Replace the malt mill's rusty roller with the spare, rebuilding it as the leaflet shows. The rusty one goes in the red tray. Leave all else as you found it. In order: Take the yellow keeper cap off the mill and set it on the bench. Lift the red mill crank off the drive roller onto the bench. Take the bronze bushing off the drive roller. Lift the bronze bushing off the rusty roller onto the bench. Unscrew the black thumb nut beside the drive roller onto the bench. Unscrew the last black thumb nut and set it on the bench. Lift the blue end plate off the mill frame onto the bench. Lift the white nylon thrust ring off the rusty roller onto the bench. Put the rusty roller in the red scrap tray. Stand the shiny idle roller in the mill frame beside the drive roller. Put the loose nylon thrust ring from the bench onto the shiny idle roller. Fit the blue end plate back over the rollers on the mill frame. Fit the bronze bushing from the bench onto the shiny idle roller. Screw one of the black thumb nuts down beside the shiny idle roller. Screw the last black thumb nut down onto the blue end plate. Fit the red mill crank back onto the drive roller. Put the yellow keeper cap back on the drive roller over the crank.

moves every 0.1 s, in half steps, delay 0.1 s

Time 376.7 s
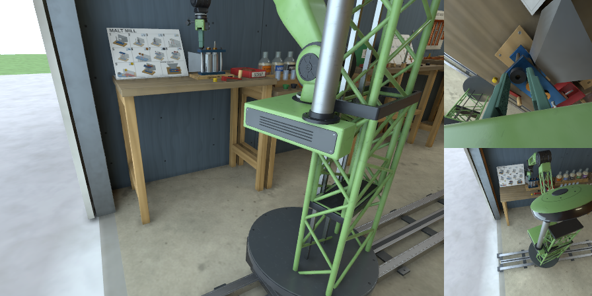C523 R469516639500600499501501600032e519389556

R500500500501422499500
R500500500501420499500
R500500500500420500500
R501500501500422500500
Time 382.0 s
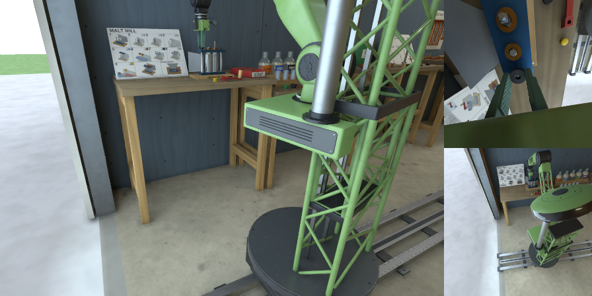C523 R469516639500600500544500410027e519389556

R500500500500578500500
R500500500500578500500
R500500500500580500500
R500500500500580500500
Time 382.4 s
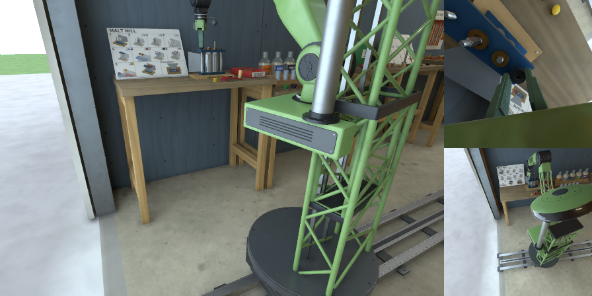C523 R469516639500600500485500401027e519389556

R500500500500580500500
R500500500500566500500
R500500500500534500500
R500500500500510500500
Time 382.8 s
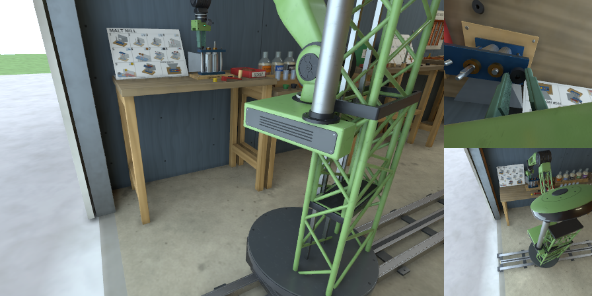C523 R469516639500600500433500425027e519389556

hold
hold
R500500500500500500510
R500500500500500500505
